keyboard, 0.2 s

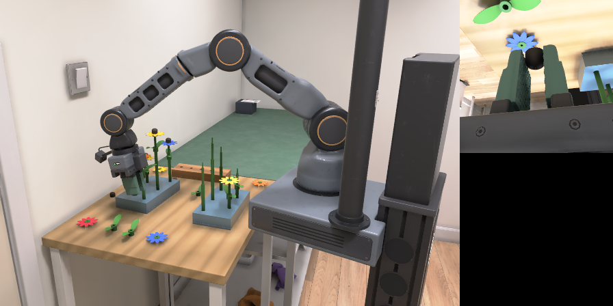R -251 422 968, 19 98 -6, 31 0 95, 17. Base. Camera 544, 0 31 95, 100 -1 0

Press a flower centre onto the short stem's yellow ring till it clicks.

> d45 r30 s10 x17
